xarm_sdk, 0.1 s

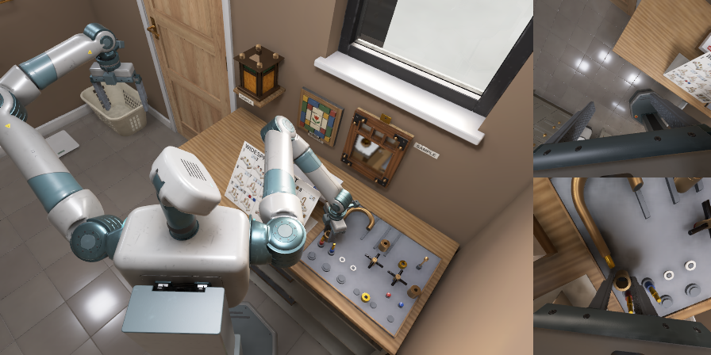R 362 -467 43, 0 0 -100, -97 -24 0, 38. L 605 322 514, 0 0 -100, 0 -100 0, 128. Base. Camera -328 -185 1279, 63 -1 -78, 2 -100 2
right.set_servo_cartesian([361.7, -466.6, 42.8, 179.9, -0.2, -76.1])
right.set_gripper_position(254)
left.set_servo_cartesian([605.4, 322.5, 514.1, 180.0, 0.1, 0.0])
left.set_gripper_position(850)
base.move(0.0, 0.0, 0.0)

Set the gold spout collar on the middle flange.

right.set_servo_cartesian([362.4, -466.7, 80.6, 180.0, -0.2, -76.1])
right.set_gripper_position(0)
left.set_servo_cartesian([605.3, 322.4, 514.2, 180.0, 0.1, 0.0])
base.move(0.0, 0.1, 0.0)
